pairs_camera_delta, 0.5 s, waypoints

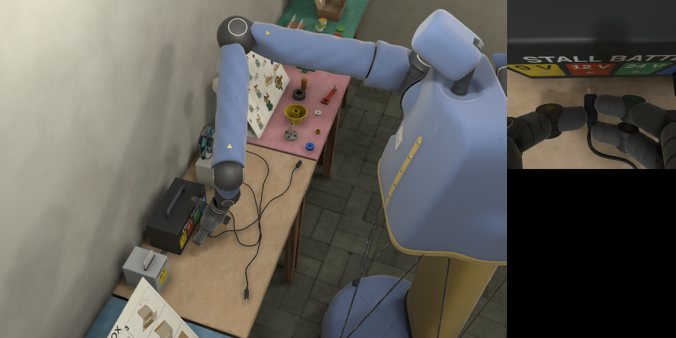R -164 208 1807, -34 53 78, 41 -66 62, 5, tips 0 -16 159, 15 12 162, -15 11 160. Base. Camera 1501, 0 -69 -73

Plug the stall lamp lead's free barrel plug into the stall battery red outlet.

position x=-12 y=-4 z=+3 rotation rx=-0.8 ry=+1.6 rz=-1.5 grip=-5 thumb thumb_x=+0 thumb_y=+12 thumb_z=-7 index index_x=+0 index_y=-12 index_z=-7 middle middle_x=+0 middle_y=-9 middle_z=-5 | base forward=+0 left=+0 turn_left=+0.0
